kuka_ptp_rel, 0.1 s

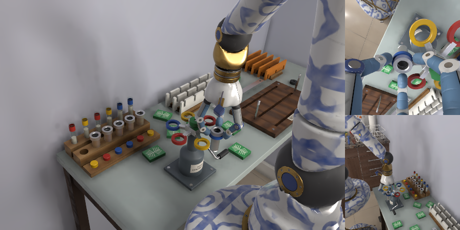R joints 15 4 -11 136 1 40 -27, 324 -130 172, 0 0 -100, 100 -1 0, 38, tips 0 -27 147, 24 14 147, -23 13 146. Torso joints 534. Base. Camera -12 408 653, 55 -60 -58, -71 -70 5

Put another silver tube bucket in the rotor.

PTP_REL {A1 -0.05, A2 -0.65, A3 0.00, A4 -0.28, A5 -0.21, A6 0.91, A7 0.21}
GRIP(38.9)
